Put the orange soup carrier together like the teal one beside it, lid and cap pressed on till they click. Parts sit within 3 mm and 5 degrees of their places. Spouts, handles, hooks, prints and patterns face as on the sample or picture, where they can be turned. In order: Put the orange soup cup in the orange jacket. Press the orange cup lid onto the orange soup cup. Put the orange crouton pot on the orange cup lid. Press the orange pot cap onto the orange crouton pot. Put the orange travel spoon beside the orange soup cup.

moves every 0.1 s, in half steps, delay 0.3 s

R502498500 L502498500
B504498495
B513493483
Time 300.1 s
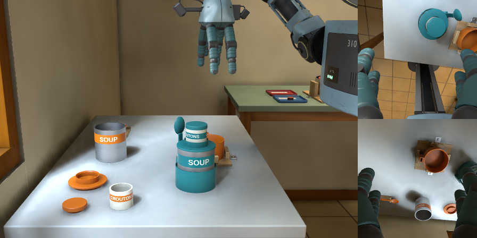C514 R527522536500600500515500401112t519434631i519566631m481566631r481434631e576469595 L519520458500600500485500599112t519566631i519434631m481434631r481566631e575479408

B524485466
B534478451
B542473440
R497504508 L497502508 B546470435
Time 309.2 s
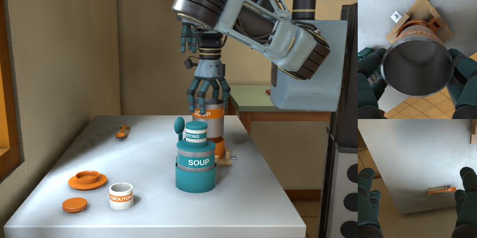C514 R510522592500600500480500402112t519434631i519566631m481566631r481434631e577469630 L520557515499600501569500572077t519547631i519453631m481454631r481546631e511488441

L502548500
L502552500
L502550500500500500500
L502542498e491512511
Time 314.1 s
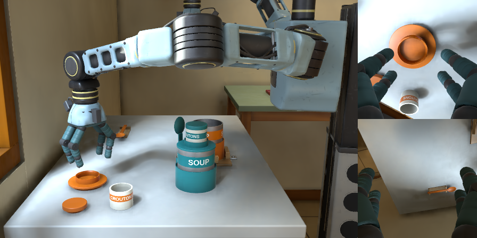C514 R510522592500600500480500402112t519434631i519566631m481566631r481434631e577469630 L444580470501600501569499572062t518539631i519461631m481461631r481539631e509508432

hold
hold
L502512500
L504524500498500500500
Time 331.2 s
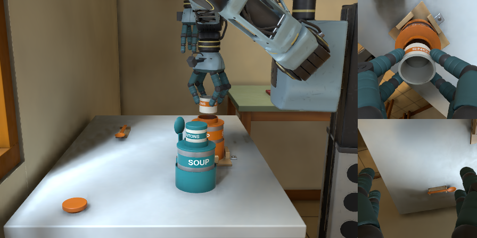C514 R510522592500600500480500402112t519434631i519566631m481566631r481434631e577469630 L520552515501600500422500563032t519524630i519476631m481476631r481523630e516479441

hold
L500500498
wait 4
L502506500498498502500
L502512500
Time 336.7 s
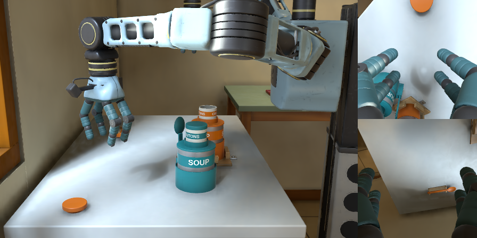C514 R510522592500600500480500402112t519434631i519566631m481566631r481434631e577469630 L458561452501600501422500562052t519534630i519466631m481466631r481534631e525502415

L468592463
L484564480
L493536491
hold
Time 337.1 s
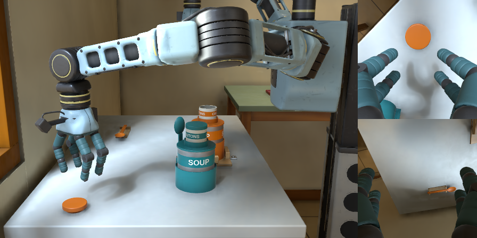C514 R510522592500600500480500402112t519434631i519566631m481566631r481434631e577469630 L446578439501600501421500562052t519534630i519466631m481466631r481534631e518507420

hold
hold
L502500500500500500500
hold
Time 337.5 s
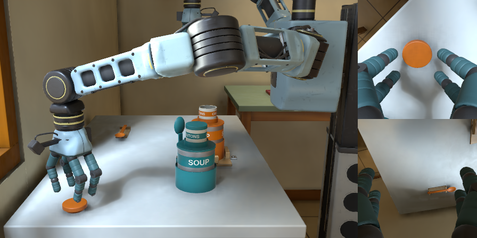C514 R510521592500600500480500402112t519434631i519566631m481566631r481434631e577469630 L444584438500600500422500562052t519534630i519466631m481466631r481534631e517509421

hold
L502512500
L504524500
L502534500
L502534500
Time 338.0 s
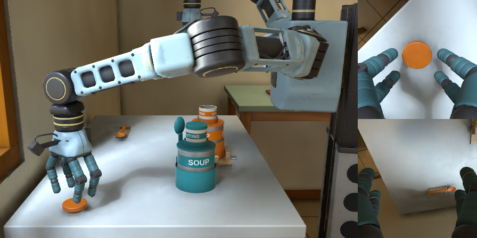C514 R510522592500600500480500402112t519434631i519566631m481566631r481434631e577469630 L444584437500600500422500562052t519534630i519466631m481466631r481534631e517509421

L502528500
L502518500t500494500i500506500m500506500r500494500
L502510502t500488500i500512500m500512500r500488500
L504506502i500512500
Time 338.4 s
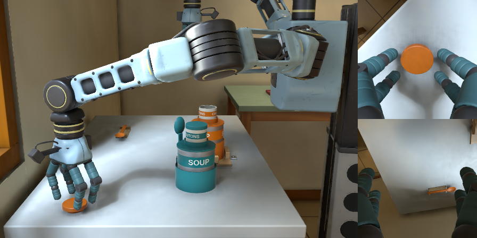C514 R510522592500600500480500402112t519434631i519566631m481566631r481434631e577469630 L444589437501600500422500562052t519534630i519466631m481466631r481534631e516511422

Lt500497500i500505499m500505499r500495499
Lt500488496i500521493m500521493r500480493
Lt500475490i500538481m500538482r500463482
Lt499468484i500547471m500546472r500454472
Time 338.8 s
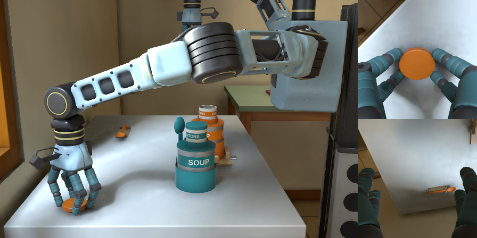C514 R510521592500600500480500402112t519434631i519566631m481566631r481434631e577469630 L444591437500600500422500562037t519526631i519473631m481473631r481526631e515512422

Li500545472
Lt499475490i500539480m500538480r500461480
Lt499480493i500533485m500532485r500468485
hold
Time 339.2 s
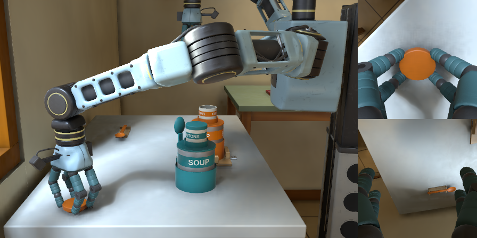C514 R510522592500600500480500402112t519434631i519566631m481566631r481434631e577469630 L444592437500600500422500562031t520523629i519476630m481476630r481524630e515512422

Li500534484
L502498502
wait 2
L504472502
L507442505
L520408516
L535388533e530458475
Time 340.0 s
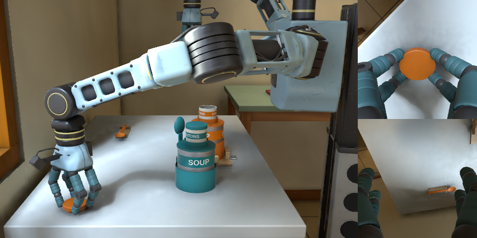C514 R510522592500600500480500402112t519434631i519566631m481566631r481434631e577469630 L444591437500600500422500562032t520523629i519475630m481476630r481524630e516511422

L554384555t499477491i500538481m500537481r500463481e535454472
L572388571t498474489i500542477m500541477r500459477
L583398584t498471487i500545472m500544473r500456473
L592408591
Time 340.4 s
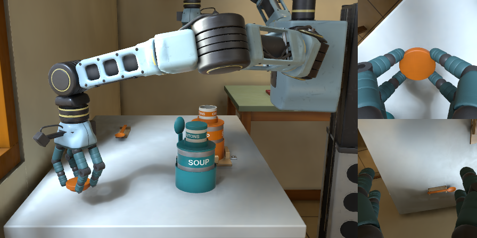C514 R510521592500600500480500402112t519434631i519566631m481566631r481434631e577469630 L448576442500600500422500562032t520523629i519475630m481476630r481524630e520506418

L596418597
L601426600
L605434604
L607438604e503472508
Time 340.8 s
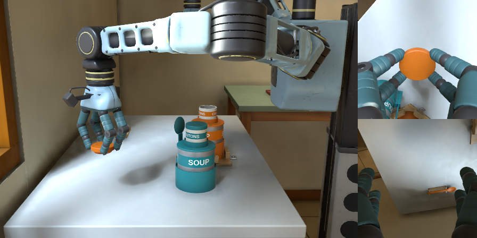C514 R510522592500600500480500402112t519434631i519566631m481566631r481434631e577469630 L459562453499600500422499562031t520523629i519476630m481476630r481524630e525502414

L607444606e497464514
L607448608e490458523
L610454610e485454532
L612460609
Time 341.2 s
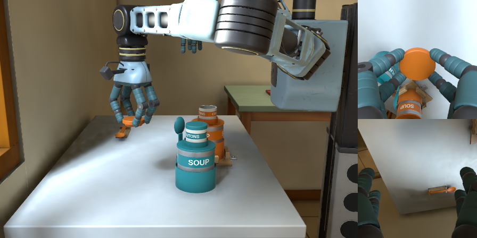C514 R510522592500600500480500402112t519434631i519566631m481566631r481434631e577469630 L475552469499600500422499562031t520523629i519476630m481476630r481524630e528499413

L612466611
L612470611
L614480613
L614490611e470440583
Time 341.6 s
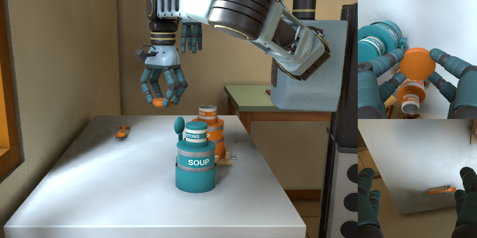C514 R510522592500600500480500402112t519434631i519566631m481566631r481434631e576469630 L494544489499600500422499562031t519523629i519476630m481476630r481524630e525490419

L609506606
L598522595
L574538571502500498500
L549548545
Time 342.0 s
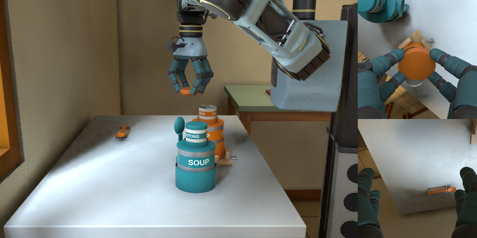C514 R510522592500600500480500402112t519434631i519566631m481566631r481434631e576469630 L510541506499600499422500562031t519523629i519476630m481476630r481524630e520481431

L526540523
L513524509
hold
hold
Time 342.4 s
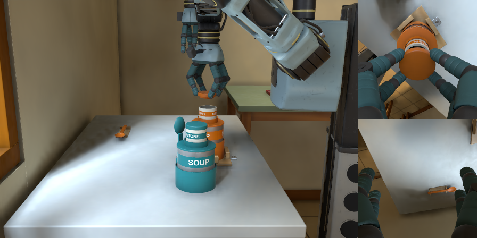C514 R510522592500600500480500402112t519434631i519566631m481566631r481434631e576469630 L520548515499600499422500562031t519523629i519476630m481476630r481524630e517478441

hold
hold
hold
hold
L500500498
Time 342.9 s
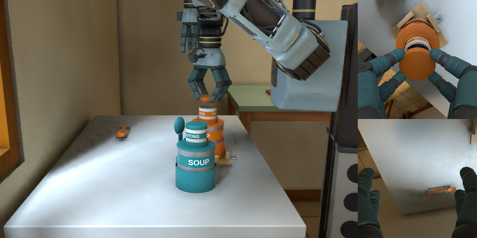C514 R510522592500600500480500402112t519434631i519566631m481566631r481434631e577469630 L520549516500600500422500562031t519523629i519476630m481476630r481524630e516478441

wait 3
L502506498
L502512498i501545472m501544472r501456473
L500520498498500500500
L500522498
L502522498
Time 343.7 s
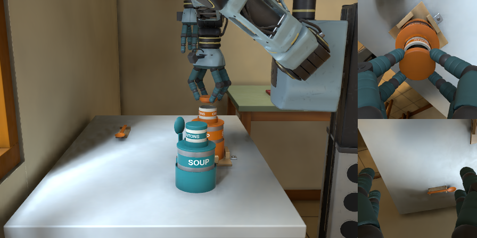C514 R510522592500600500480500402112t519434631i519566631m481566631r481434631e577469630 L520550516500600500422500562031t519523629i519476630m481476630r481524630e516478441

L502522498
L502522498
L502522498
L502520498
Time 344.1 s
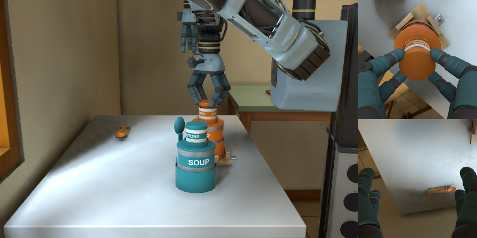C514 R510522592500600500480500402112t519434631i519566631m481566631r481434631e577469630 L520553516500600499422501562031t519523629i519476630m481476630r481524630e515479442

L502526498
L502526498
L502526498
hold
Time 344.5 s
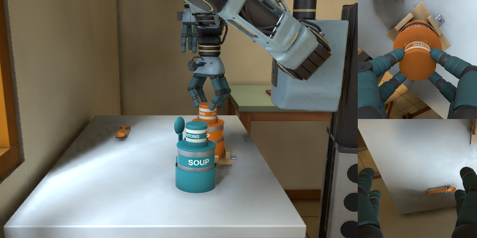C514 R511521592500600500480500402112t519434631i519566631m481566631r481434631e576469630 L520555516500600499422500562031t520523629i519476630m481477630r481524630e514480442

L502520498
L502510498
L500498498
L502490498
L502486498
L502486498
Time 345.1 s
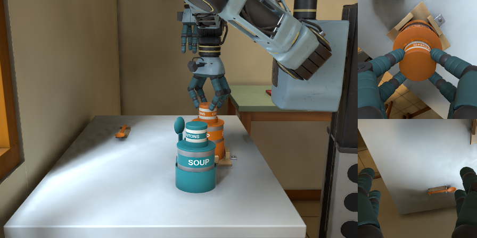C514 R510522592500600500480500402112t519434631i519566631m481566631r481434631e576469630 L520555516500600499422500562031t520523629i519476630m481477630r481524630e514480442

Lt499475490i500538480m500537480r500462480
Lt499480493i500533485m500532486r500467485
hold
Lm500532485
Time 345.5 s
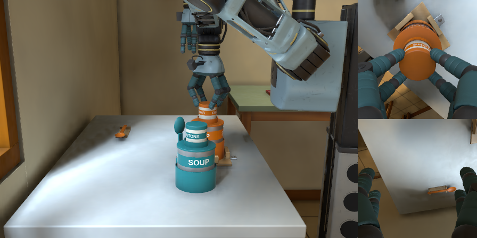C514 R510522592500600500480500402112t519434631i519566631m481566631r481434631e577469630 L520554516500600499422501562031t520523629i519476630m481477630r481524630e515480442

hold
hold
L502504500
L502510500e498498504
L502512498e500498504
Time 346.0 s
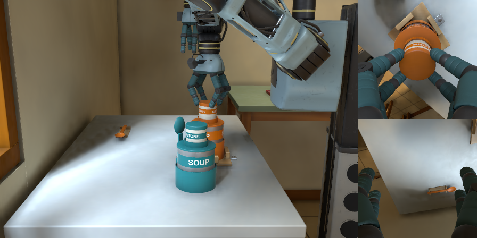C514 R510522592500600500480500402112t519434631i519566631m481566631r481434631e577469630 L520553515500600499422501562032t520524629i519476630m481476630r481524630e515480442

hold
hold
L502502498t499484495i500526490m500526490r500474490
Lt500495499i500509498m500509498r500491498
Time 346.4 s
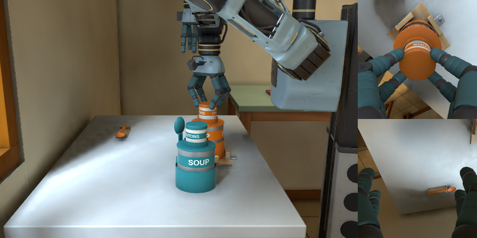C514 R510522592500600500480500402112t519434631i519566631m481566631r481434631e577469630 L520554516500600499422501562032t520524629i519476630m481476630r481524630e515479442

Lt500501500i500499500m500499500r500501500
Lt500503500i500497500m500497500r500503500
Lt500505500i500495500m500495500r500504500
Lt499509501i500492500m500491500r500508500
Lt498509501i500492500m500491500r500509500
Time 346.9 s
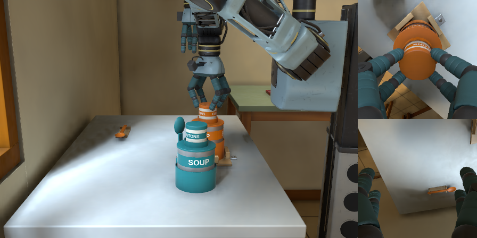C514 R510522592500600500480500402112t519434631i519566631m481566631r481434631e577469630 L520554516500600499422500562035t520525630i519474631m481475630r481525630e515479442

Lt499505501i500495500m500494500r500506500
hold
hold
hold
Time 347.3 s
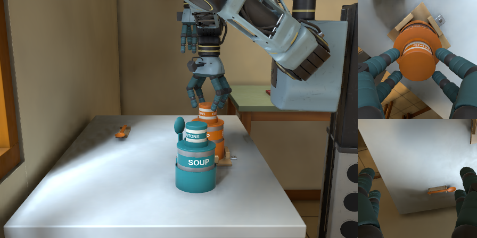C514 R510522592500600500480500402112t519434631i519566631m481566631r481434631e577469630 L520555515500600499422501562052t519534631i519466631m481466630r481533630e515479442

hold
R496500521 L502478500
R491500545 L500456500502498500500
R482498578 L489440509510494497500
R476498601 L474440519518488494500
R474500603 L448452539525484491500
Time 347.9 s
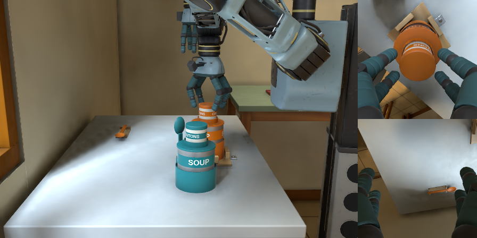C514 R510522593500600500480500402112t519434631i519566631m481566631r481434631e577470631 L520553515500600499422500562053t519535631i519465631m481465630r481535630e516479442

R479500589 L421468558533478489500t499494500i500506500m500506500r500494500
R486502558 L403486572537476488500t499488500i500512500m500512500r500488500
R493500531 L393504579539474488500t500488500e468536519
L391518579539474488500t500496500i500504500m500504500r500496500e464540526
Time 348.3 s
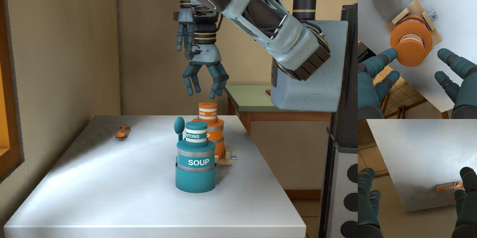C514 R506521608500600499480499402112t519434631i519566631m481566631r481434631e578474635 L515544520503600509418498557053t519535631i519466631m481465630r481535630e516480439

L390528582539474488500t500491498i500514497m500514497r500487497e463546532
L392536581541474488500t500497500i500504500m500504500r500496500
L392542581541474490500m500503501r500497501
L392548581541474490500t500490497i500514496m500513496r500486496
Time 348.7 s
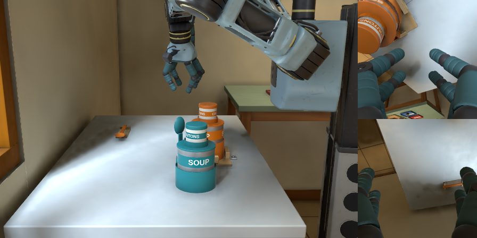C514 R504522614500600500480500402112t519434631i519566631m481566631r481434631e578475635 L498545533508595529411494544032t519524631i519475631m481475631r481525631e510486443

L393552579539474490500t500500501i500499501m500499501r500501501
L395556579539474490500t500502501r500502501
L399562577537474490500
L401568576537474490500
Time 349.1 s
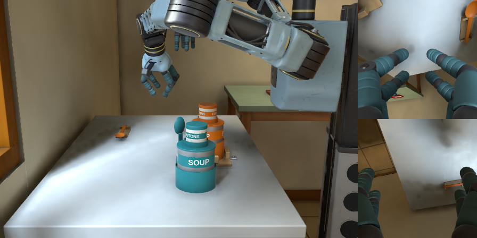C514 R504522614500600500480500402112t519434631i519566631m481566631r481434631e578475635 L481551546510586549405493531014t519516629i519485629m481485629r481515629e504497449

L403574574535474490500
L409584572535476490500
L416590565533476491500
L437592549529478493500
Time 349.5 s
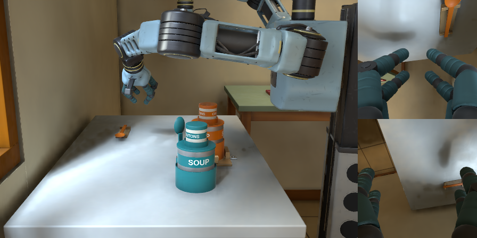C514 R504522614500600500480500402112t519434631i519566631m481566631r481434631e578475635 L465560559508574566402495517024t519520631i519480631m481480631r481520631e500511459

L457584532525480493500
L480560516518486496500
L493534507
hold
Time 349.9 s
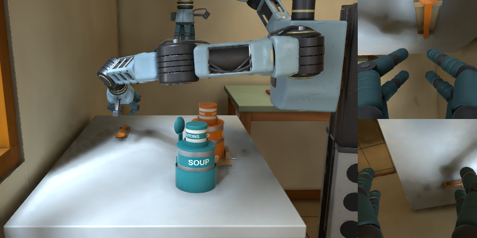C514 R504522614500600500480500402112t519434631i519566631m481566631r481434631e578475635 L452573569503562578400499505024t519520631i519480631m481480631r481520631e500526470

hold
hold
hold
hold
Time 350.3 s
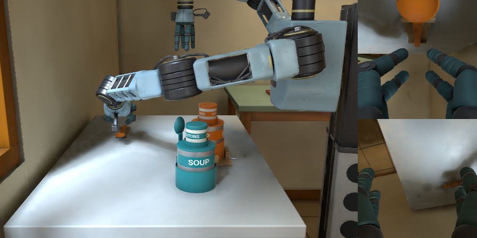C514 R505522614500600500480500402112t519434631i519566631m481566631r481434631e578475635 L450579571500557582400500500024t519520631i519480631m481480631r481520631e501530471

hold
R504498496
R503496494
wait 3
L504498498
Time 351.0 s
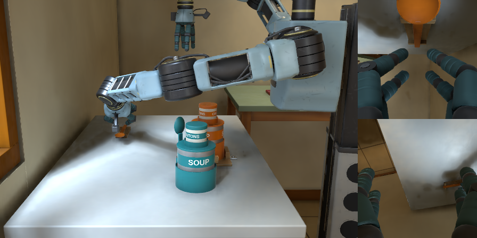C514 R505522613500600500480500402112t519434631i519566631m481566631r481434631e578475635 L450579571500557582400500500024t519520631i519480631m481480631r481520631e501531471

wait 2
L502512496
L502526496
L502534496
L504534496
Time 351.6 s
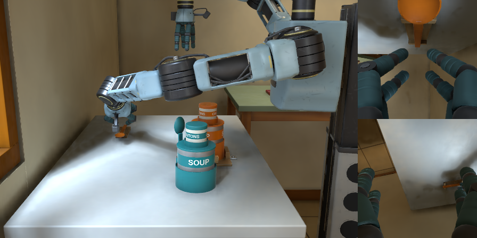C514 R505521613500600500480500402112t519434631i519566631m481566631r481434631e578475635 L450580571500557582400500500024t519520631i519480631m481480631r481520631e501531471

L504526496
L504518498t500494500i500505500m500505500r500495500
L502510498
L502506498t500494500i500505500m500505500r500495500
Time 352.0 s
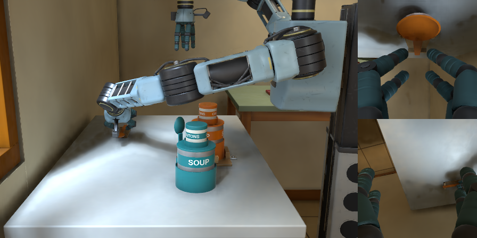C514 R505521613500600500480500402112t519434631i519566631m481566631r481434631e578475635 L450585571500557582400500500024t519520631i519480631m481480631r481520631e502534472

Lt500494500i500505500m500505500r500495500
Lt500494500i500505500m500505500r500495500
Lt500494500i500505500m500505500r500495500
Lt500500499i500501500m500505500r500495500
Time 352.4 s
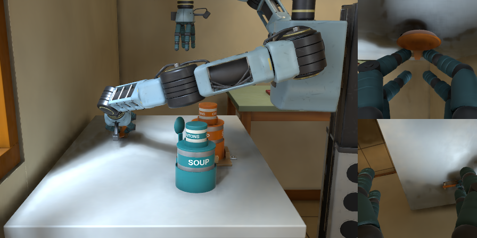C514 R505521613500600500480500402112t519434631i519566631m481566631r481434631e578475635 L450587571500557582400500500012t518513631i519485631m481485631r481515631e502535473

L502500498500502500500i500500499m500505500r500495500
Lm500505500r500495500
Lm500505500r500495500
Lt500498500i500505499m500503499r500497499
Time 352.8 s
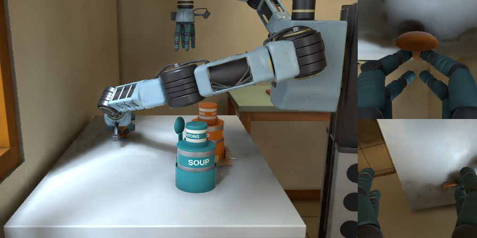C514 R505521613500600500480500402112t519434631i519566631m481566631r481434631e578475635 L450587571500557582400500500010t518512631i519486632m481490631r481509631e502535473

Lt500493498i500512496m500509495r500491495
Lt500488495i500519492m500516491r500484491
Lt500487494i500519491m500517490r500483490
Lt500487494i500519491m500517491r500483491
hold
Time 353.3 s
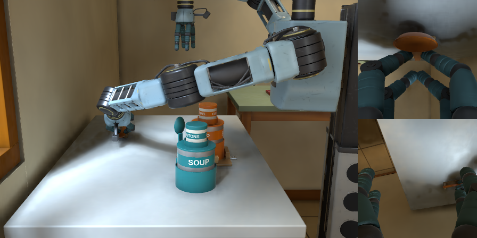C514 R505521613500600500480500402112t519434631i519566631m481566631r481434631e578475635 L450587571501557582400500501007t518511631i519488631m481494630r481506630e503535474

Lt500488495r500483491
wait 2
L504476498498500500500
L506450497494500501500
L521422494482500500500
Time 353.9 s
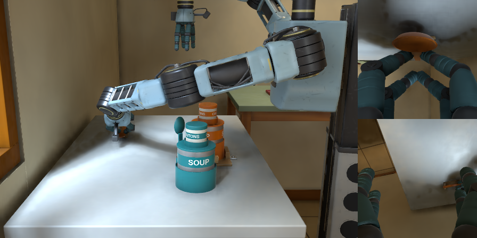C514 R505521613500600500480500402112t519434631i519566631m481566631r481434631e578475635 L450587571501557582400500501006t518510630i519488631m481495630r481505630e503535474

L539404488466500499500
Re496498498 L566400479454500499500e486356481
L587404469444500500500e499342488
L605414461436500498500
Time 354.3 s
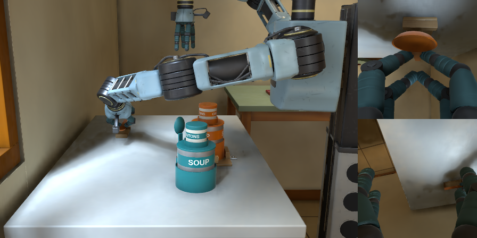C514 R505521613500600500480500402112t519434631i519566631m481566631r481434631e578475635 L452577570501563577400500501006t518510630i519488631m481495630r481505630e500526470

L612424456432498499500
L618432454427498497500
L622440451423498498500
L624446451421500498500
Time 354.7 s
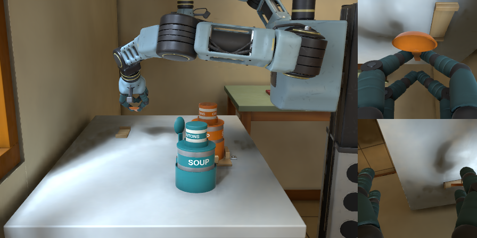C514 R505521613500600500480500402112t519434631i519566631m481566631r481434631e578474635 L467564565501584554400501501006t518510630i519488631m481495630r481505630e501501469

L626452449421500498500
L627460447421500498500
L629468445421500498500
L629476441421500498500
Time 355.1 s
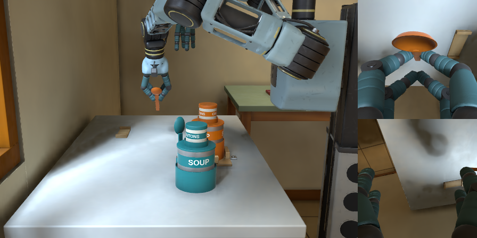C514 R505521613500600500480500402112t519434631i519566631m481566631r481434631e578474635 L486555558502599517400502499006t518510630i519488631m481495630r481505630e508484477

L626486437423500498500
L616504434427500497500e544486574
L602520431433500497500e535498567
L574534436445500497500
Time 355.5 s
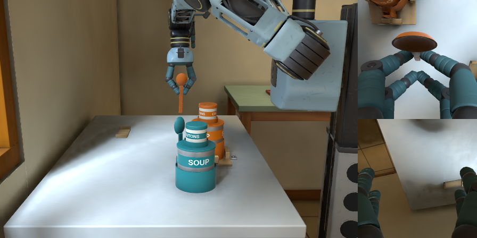C514 R505521613500600500480500402112t519434631i519566631m481566631r481434631e578474635 L505551548502597476400502498006t518510630i519488631m481495630r481505630e516477488

L547540447460500498500
L525532465
L512518481488500497500
hold
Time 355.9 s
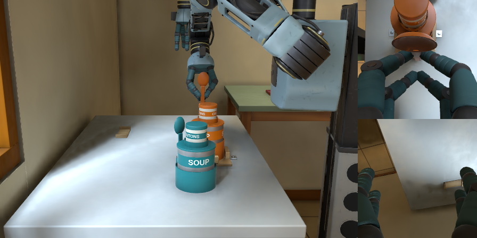C514 R505521613500600500480500402112t519434631i519566631m481566631r481434631e578474635 L518554539503586449400501497006t518510630i519488631m481495630r481505630e520476495

hold
hold
hold
hold
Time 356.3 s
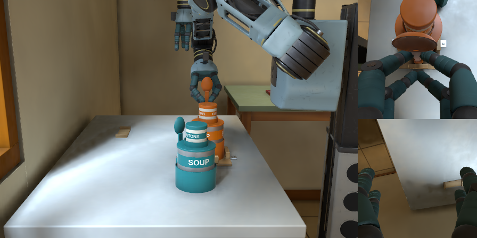C514 R505521613500600500480500402112t519434631i519566631m481566631r481434631e578474635 L520557536504582443400502497006t518510630i519488631m481495630r481505630e520478498

hold
L500500496
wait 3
L500506498
L500510498
L500516498
L500520496
L500526496
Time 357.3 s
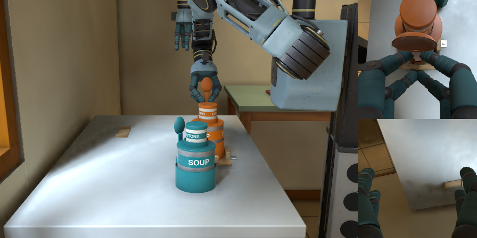C514 R505521613500600500480500402112t519434631i519566631m481566631r481434631e578474635 L519558536504582443400503497006t518510630i519488631m481495630r481505630e520479498

L502528496e486524503
L502530498e482530504
L502532498e480534502
L502534498e482534502
